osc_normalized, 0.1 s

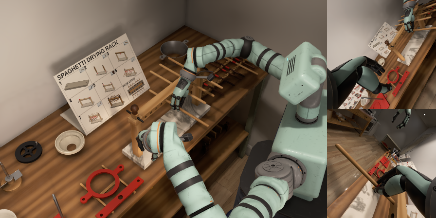R 492 -8 246, 1 10 -99, 24 96 10, 5, tips 12 32 105, 18 50 107, 4 49 107. L 440 331 386, 0 0 -100, -87 50 0, 35, tips 12 -16 105, 18 -63 105, 4 -63 105. Base. Camera 115 905 1250, 30 -63 -72, -90 -44 1

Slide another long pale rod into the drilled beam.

[0.044, -0.011, -0.001, 0.000, 0.000, 0.000, 1.00, 0.000, 0.000, 0.000, 0.000, 0.000, 0.000, 0.000, 0.000, 0.000, 0.000, 0.000, 0.000, 0.000, 0.000, 0.000, 0.15, 0.000, 0.000, 0.000, 0.000, 0.000, 0.000, 0.000, 0.000, 0.000, 0.000, 0.000, 0.000]
